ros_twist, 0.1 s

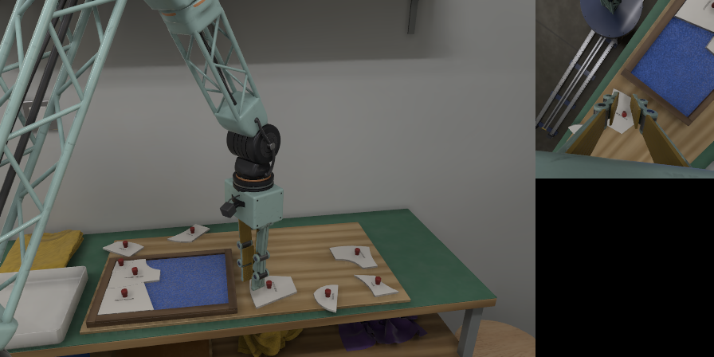R 428 -430 81, 1 3 -100, 88 48 2, 30. Base. Camera -423 -347 691, 91 -13 -39, -15 -99 -1

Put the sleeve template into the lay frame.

twist: {linear: {x: -0.042, y: -0.275, z: -0.004}, angular: {x: 0.00, y: 0.00, z: 0.00}}
gripper: {position: 0.030}
cmd_vel: {linear: {x: 0.000, y: 0.000}, angular: {z: 0.00}}
